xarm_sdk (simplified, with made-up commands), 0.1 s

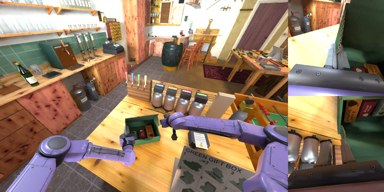R 514 -232 200, 58 5 -81, -13 99 -4, 26. L 557 31 127, 98 1 -18, 1 -100 1, 6. Base. Camera 134 -16 766, 77 -15 -62, -19 -98 0
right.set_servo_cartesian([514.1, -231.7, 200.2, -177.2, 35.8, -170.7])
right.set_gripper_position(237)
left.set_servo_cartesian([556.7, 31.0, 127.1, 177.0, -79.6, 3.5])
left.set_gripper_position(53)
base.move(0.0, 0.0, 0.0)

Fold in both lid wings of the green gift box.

right.set_servo_cartesian([519.1, -263.3, 215.0, -174.8, 30.3, -157.9])
left.set_servo_cartesian([556.7, 29.7, 127.2, 177.8, -79.9, 2.5])
left.set_gripper_position(0)
base.move(0.1, 0.0, 0.0)
